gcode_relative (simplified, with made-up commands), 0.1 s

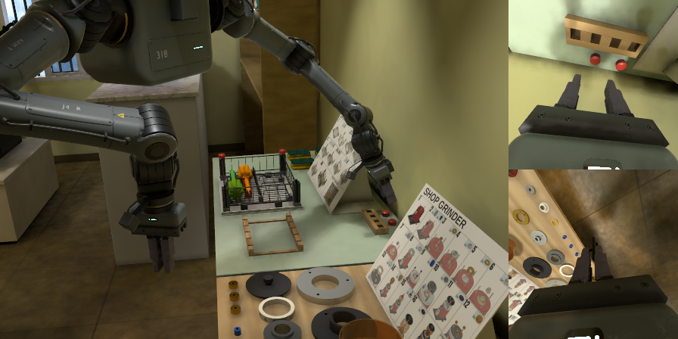R 250 -313 251, 0 0 -100, -94 -34 1, 12. L 449 534 105, 33 24 -92, -59 81 0, 46. Base. Camera 853 -933 742, -50 80 -34, 86 51 -4

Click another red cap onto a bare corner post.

T2 G91 G1 X3.1 Y2.7 Z-7.4
